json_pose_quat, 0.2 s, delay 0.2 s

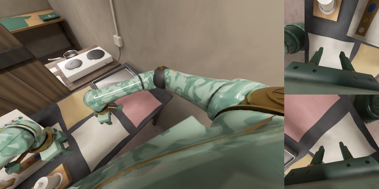R 378 41 96, -1 1 -100, -97 23 1, 49. L 320 244 139, 0 -1 -100, 96 28 0, 54. Base. Head -28 55. Camera 115 -33 627, 50 -26 -82, -46 -89 0
{"right": {"position": [0.378, 0.041, 0.096], "rotation": [0.000, 0.621, -0.784, -0.005], "gripper": 0.049}, "left": {"position": [0.320, 0.244, 0.139], "rotation": [0.004, 0.599, 0.800, -0.004], "gripper": 0.054}, "base": [0.000, 0.000, 0.000], "head": [-0.483, 0.964]}

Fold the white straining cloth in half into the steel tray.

{"right": {"position": [0.382, 0.036, 0.081], "rotation": [-0.003, 0.724, -0.690, -0.003]}, "left": {"position": [0.319, 0.239, 0.101], "rotation": [0.002, 0.602, 0.798, -0.002]}}
